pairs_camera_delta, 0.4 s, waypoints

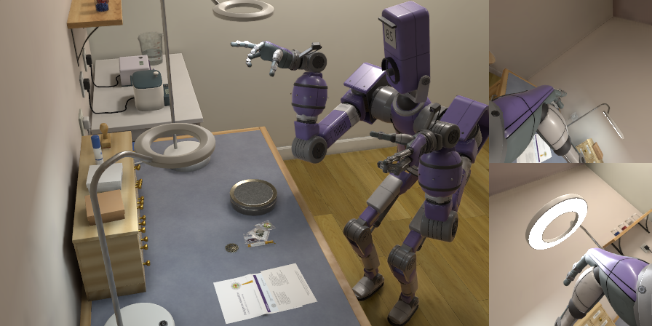R 30 -315 1546, -64 47 -60, -72 -65 26, 96, tips 16 -25 118, 22 57 126, 4 141 113, -13 56 118. L 339 -39 1294, -100 -4 6, 7 -57 82, 96, tips 15 21 119, 25 -129 111, 5 -103 116, -13 -88 110. Camera 1049, 0 -84 -54

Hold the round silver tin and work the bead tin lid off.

R: position x=-5 y=+18 z=+0 rotation rx=+2.4 ry=-1.9 rz=-1.8 thumb thumb_x=+0 thumb_y=-2 thumb_z=-1 index index_x=-2 index_y=-13 index_z=-6 middle middle_x=+0 middle_y=+0 middle_z=+0 ring ring_x=+2 ring_y=-18 ring_z=-11 | L: position x=-15 y=+6 z=+10 rotation rx=+0.1 ry=-0.1 rz=-0.1 thumb thumb_x=+0 thumb_y=+0 thumb_z=+1 index index_x=+1 index_y=-8 index_z=-6 middle middle_x=+0 middle_y=-15 middle_z=-2 ring ring_x=+0 ring_y=-7 ring_z=+3
